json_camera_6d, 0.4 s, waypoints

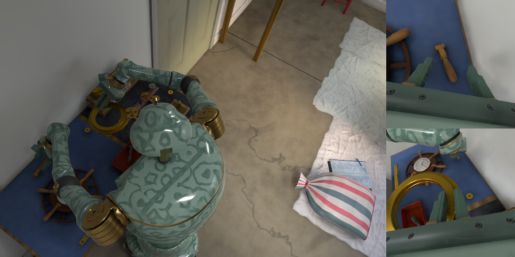R -423 -101 1334, -63 75 22, -69 -66 28, 15. L -706 153 1372, -60 67 44, -58 -74 33, 66. Base. Camera 1396, 10 -47 -88
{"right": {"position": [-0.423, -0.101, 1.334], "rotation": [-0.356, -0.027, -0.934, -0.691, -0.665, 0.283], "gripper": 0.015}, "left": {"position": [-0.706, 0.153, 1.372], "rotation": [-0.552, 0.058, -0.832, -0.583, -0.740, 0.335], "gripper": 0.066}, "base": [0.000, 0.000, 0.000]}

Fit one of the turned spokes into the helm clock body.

{"right": {"position": [-0.422, -0.101, 1.334], "rotation": [-0.356, -0.028, -0.934, -0.692, -0.664, 0.283], "gripper": 0.000}, "left": {"position": [-0.706, 0.169, 1.395], "rotation": [-0.555, 0.066, -0.829, -0.586, -0.738, 0.334], "gripper": 0.066}, "base": [0.000, 0.000, 0.000]}
